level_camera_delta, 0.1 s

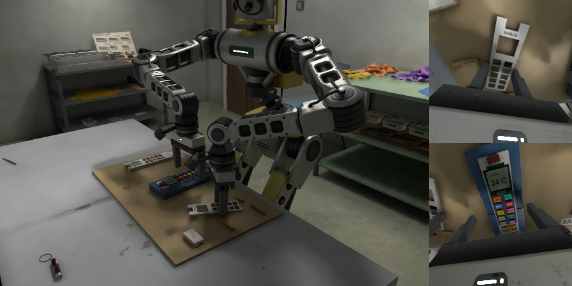R -89 479 963, 0 100 0, -65 0 76, 110. L 5 510 811, -3 100 -3, -20 3 98, 49. Base. Camera 1250, -1 38 93, 100 2 0

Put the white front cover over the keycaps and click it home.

R500478500 L500500500500500500489 B500500500
